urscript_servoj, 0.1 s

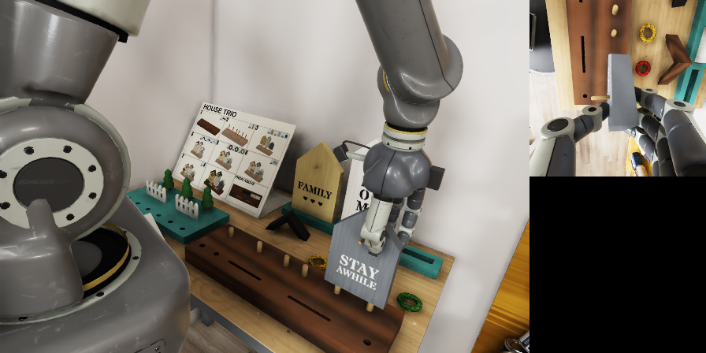R joints 0 18 -12 122 2 40 -46, 523 -68 194, 12 4 -99, 96 25 13, 18, tips 0 -23 175, 30 19 178, 0 19 178, -30 19 178. Torso joints 801. Base. Camera 41 -315 492, 60 71 -38, 78 -62 8
servoj([0.0016, 0.3115, -0.2021, 2.1374, 0.0421, 0.6974, -0.8040])
rq_move(225)
set_thumb([0.000, -0.023, 0.175])
set_index([0.030, 0.019, 0.178])
set_middle([0.000, 0.019, 0.178])
set_ring([-0.030, 0.019, 0.178])
set_torso([0.801])
set_base([0.000, 0.000, 0.0000])

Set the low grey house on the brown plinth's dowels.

servoj([0.0073, 0.3195, -0.1976, 2.1433, 0.0539, 0.6808, -0.8087])
rq_move(250)
set_thumb([0.000, 0.002, 0.164])
set_index([0.030, 0.006, 0.173])
set_middle([0.000, 0.003, 0.172])
set_ring([-0.030, 0.006, 0.173])
set_base([0.000, 0.000, -0.0001])
